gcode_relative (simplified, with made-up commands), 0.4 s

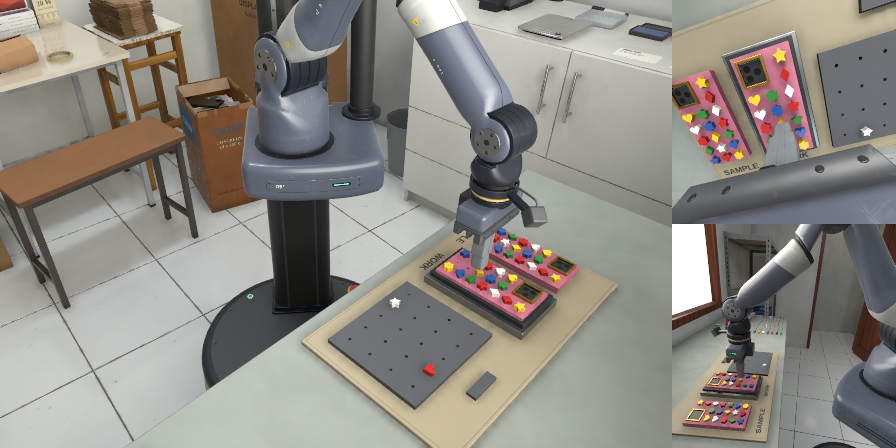R 440 286 888, 0 0 -100, 65 -76 0, 0. Base. Camera 1116 5 1470, -80 6 -59, 8 100 -1

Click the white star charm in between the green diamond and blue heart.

G91 G1 X17.2 Y-65.6 Z0.6 A-0.1 B0.1 C3.0 S22.0
